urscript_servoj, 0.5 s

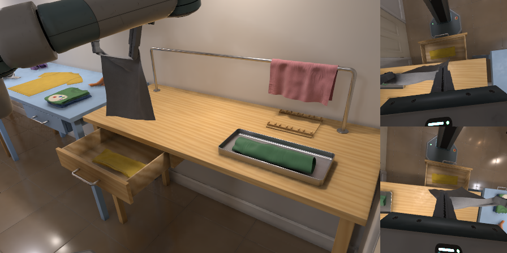R joints 99 32 -88 97 113 -92 67, 570 -107 1173, -20 18 -96, 3 98 17, 2. L joints 117 30 -115 98 -52 74 -124, 566 110 1171, -20 -18 -96, -2 98 -18, 2. Torso joints 807. Base. Camera -130 -908 1419, 68 55 -48, 59 -80 -8
servoj([1.7325, 0.5637, -1.5340, 1.6853, 1.9796, -1.5985, 1.1625]) # right
rq_move(251) # right
servoj([2.0456, 0.5233, -2.0104, 1.7042, -0.9045, 1.2958, -2.1606]) # left
rq_move(251) # left
set_torso([0.807])
set_base([0.000, 0.000, 0.0000])

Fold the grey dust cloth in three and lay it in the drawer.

servoj([1.7211, 0.5827, -1.5377, 1.7506, 1.9687, -1.5744, 1.2029]) # right
rq_move(248) # right
servoj([2.0449, 0.5405, -2.0184, 1.7692, -0.9253, 1.2610, -2.1220]) # left
rq_move(248) # left
set_base([0.000, 0.000, 0.0004])
